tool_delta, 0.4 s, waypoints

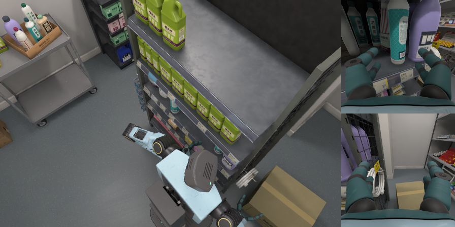R 422 1549 218, 77 0 64, 64 0 -77, 112, tips 19 -67 131, 19 67 130, -19 67 130, -19 -67 131. L 158 1560 569, 97 0 25, 25 0 -97, 81, tips 18 49 131, 19 -49 132, -19 -48 131, -19 48 131. Base. Camera 1655, -3 88 48, 100 3 0

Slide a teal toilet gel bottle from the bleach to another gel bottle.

R500500500t500499500i500500500r500500500 L500495504494500500501t500500500i500499500m500500500r500500500 B500500500
